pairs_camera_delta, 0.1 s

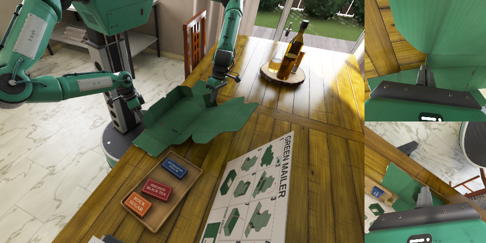R -181 -6 929, 36 81 47, -26 -39 88, 0. L 154 -109 989, -11 79 60, -67 38 -64, 2. Base. Camera 688, 1 -71 -70

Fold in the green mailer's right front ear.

R: position x=+33 y=+2 z=-16 rotation rx=+10.2 ry=+10.5 rz=+6.3 | L: position x=+0 y=+0 z=+1 rotation rx=-0.1 ry=+0.6 rz=-0.2 grip=-2
